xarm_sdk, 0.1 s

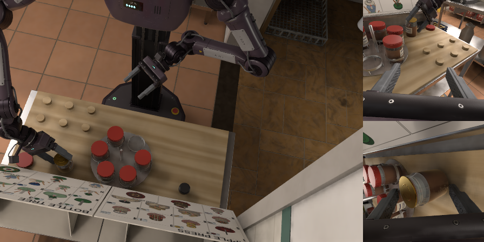R 560 -201 946, 14 71 -69, 5 -70 -71, 88. L 251 -4 1010, 71 -61 -34, -65 -76 0, 79. Base. Camera 948 137 2227, -44 4 -90, -16 98 13
right.set_servo_cartesian([560.5, -201.0, 946.0, -134.0, -7.5, -3.6])
right.set_gripper_position(681)
left.set_servo_cartesian([250.6, -3.7, 1010.2, 179.5, -70.1, -40.0])
left.set_gripper_position(611)
base.move(0.0, 0.0, 0.0)

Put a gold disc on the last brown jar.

right.set_servo_cartesian([558.6, -207.1, 951.9, -134.0, -7.5, -3.7])
left.set_servo_cartesian([250.6, -3.7, 1010.1, 179.4, -70.1, -39.9])
